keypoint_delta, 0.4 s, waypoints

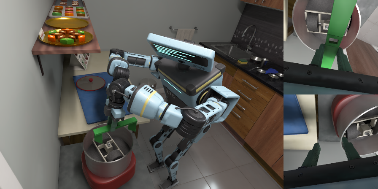R -117 643 762, -25 95 -20, 61 0 -80, 56. L -84 597 567, -16 98 -10, 50 -1 -87, 31. Base. Camera 870, 6 58 81, 99 -10 0

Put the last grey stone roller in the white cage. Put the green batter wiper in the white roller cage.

R500498505501501501501501501 L464557500498499505499498487 B500500500
